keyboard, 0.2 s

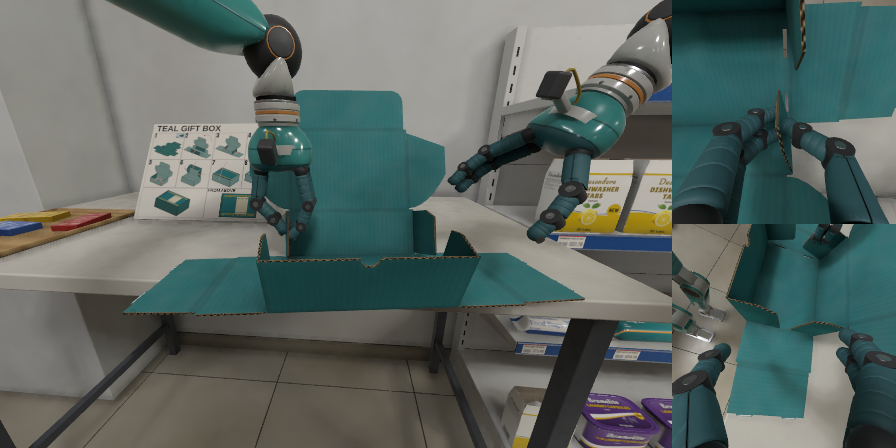R 212 70 325, -62 78 7, -24 -27 93, 120, tips 0 -69 146, 12 68 147, -12 68 147. L -79 122 369, 0 100 2, -100 0 4, 0, tips 0 5 143, 12 -12 149, -12 -6 144. Base. Head 5 18. Camera 190, 0 30 95, 100 0 0

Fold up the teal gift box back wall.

R> d7 f13 w3 k9 e7 j7 x1
